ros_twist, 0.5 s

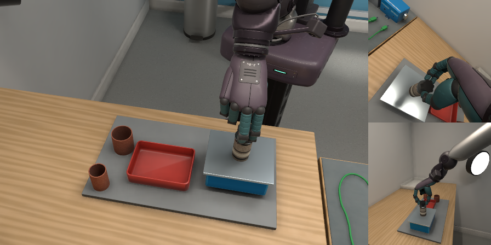R 470 118 148, -1 -1 -100, 92 39 -1, 24, tips 16 28 124, 23 67 125, 6 67 125, -10 43 56, -22 42 51. Camera 900 236 609, -60 -35 -72, -52 85 2

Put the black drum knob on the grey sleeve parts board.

twist: {linear: {x: 0.000, y: -0.001, z: 0.001}, angular: {x: 0.01, y: 0.00, z: 1.21}}
gripper: {position: 0.009}
thumb: {thumb_x: -0.001, thumb_y: -0.003, thumb_z: 0.001}
index: {index_x: 0.000, index_y: 0.000, index_z: 0.000}
middle: {middle_x: 0.000, middle_y: 0.000, middle_z: 0.000}
ring: {ring_x: 0.000, ring_y: 0.000, ring_z: 0.000}
little: {little_x: 0.000, little_y: 0.000, little_z: 0.000}
